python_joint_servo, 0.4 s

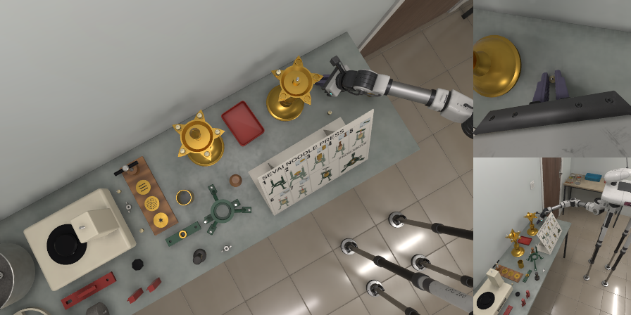R joints 30 79 -99 69 -107 45 19, 957 119 806, 49 27 -83, 45 -89 -3, 13. Torso joints 669. Base. Camera 729 599 2056, 9 -5 -99, -48 -88 0
arm.servo_j([0.524, 1.376, -1.733, 1.213, -1.864, 0.780, 0.339])
arm.gripper.move(0.013)
torso.move(0.669)
base.move(0.000, 0.000, 0.000)

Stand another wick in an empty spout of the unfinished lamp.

arm.servo_j([0.575, 1.464, -1.692, 1.325, -1.829, 0.862, 0.377])
arm.gripper.move(0.009)
